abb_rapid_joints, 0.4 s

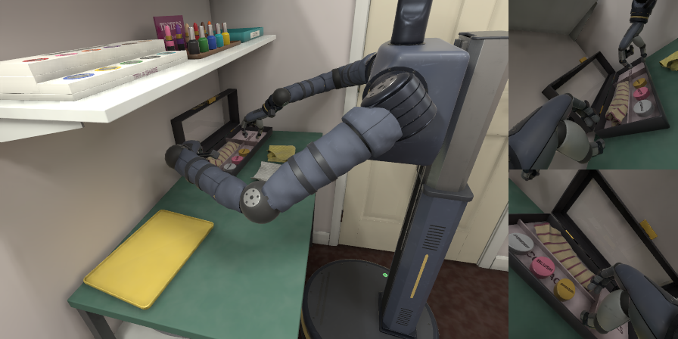R joints 58 58 -74 113 28 -61 56, 570 -250 547, 19 -11 -98, 98 14 17, 36, tips 15 22 124, 24 72 125, 6 73 125, -10 40 66, -21 39 59. L joints 50 24 -43 66 100 -52 -61, 662 56 561, 19 -46 -87, -33 80 -50, 30, tips 15 -24 124, 23 -69 126, 6 -69 125, -10 -40 66, -21 -39 60. Torso joints 686. Base. Camera 141 797 1021, 33 -80 -50, -94 -35 -6
T_ROB_R: MoveAbsJ [58.0,58.0,-73.8,113.3,27.7,-61.4,56.1], vmax, fine, tool0;
T_ROB_R: g_MoveTo 35.8;
T_ROB_R: Set_thumb [15.2,21.6,124.4];
T_ROB_R: Set_index [23.7,72.0,125.1];
T_ROB_R: Set_middle [6.3,72.8,125.2];
T_ROB_R: Set_ring [-9.9,40.2,66.4];
T_ROB_R: Set_little [-20.8,39.1,59.3];
T_ROB_L: MoveAbsJ [49.7,23.8,-42.7,65.7,99.7,-51.6,-61.2], vmax, fine, tool0;
T_ROB_L: g_MoveTo 29.9;
T_ROB_L: Set_thumb [14.7,-24.2,124.2];
T_ROB_L: Set_index [23.5,-68.9,125.6];
T_ROB_L: Set_middle [6.1,-69.3,125.1];
T_ROB_L: Set_ring [-10.0,-40.3,66.0];
T_ROB_L: Set_little [-21.3,-39.3,59.5];
Set_torso [685.9];
Set_base [0.0,0.0,0.0];

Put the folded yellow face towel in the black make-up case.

T_ROB_R: MoveAbsJ [57.9,58.6,-73.7,114.3,27.3,-61.7,56.5], vmax, fine, tool0;
T_ROB_R: Set_thumb [15.4,20.9,124.3];
T_ROB_R: Set_index [23.8,72.7,125.1];
T_ROB_R: Set_middle [6.2,72.8,125.1];
T_ROB_R: Set_ring [-10.0,40.2,66.6];
T_ROB_R: Set_little [-20.4,39.1,59.3];
T_ROB_L: MoveAbsJ [49.3,24.6,-42.8,67.4,99.4,-51.2,-60.3], vmax, fine, tool0;
T_ROB_L: g_MoveTo 30.3;
T_ROB_L: Set_thumb [14.5,-24.1,124.2];
T_ROB_L: Set_index [23.6,-68.7,125.5];
T_ROB_L: Set_middle [6.2,-69.2,125.1];
T_ROB_L: Set_ring [-10.0,-40.3,66.4];
T_ROB_L: Set_little [-21.5,-38.5,59.3];
Set_base [-11.2,0.0,0.0];
